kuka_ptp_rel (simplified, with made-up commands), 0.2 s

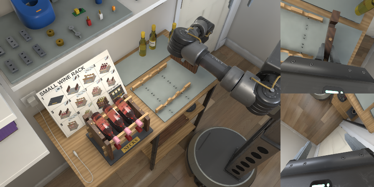R joints 141 54 -141 119 -71 21 -172, 431 -420 291, 0 0 -100, 68 74 0, 110. L joints 95 0 -109 98 -71 -12 2, 514 6 133, 26 -2 -97, -8 -100 0, 18. Torso joints 877. Base. Camera 135 903 1216, 34 -42 -84, -78 -62 0

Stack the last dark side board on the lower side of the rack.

R: PTP_REL {A1 -0.03, A2 -0.06, A3 0.03, A4 0.00, A5 0.01, A6 0.01, A7 0.05}
L: PTP_REL {A1 1.57, A2 7.08, A3 0.41, A4 6.63, A5 -0.29, A6 -0.59, A7 -1.14}
L: GRIP(0.0)
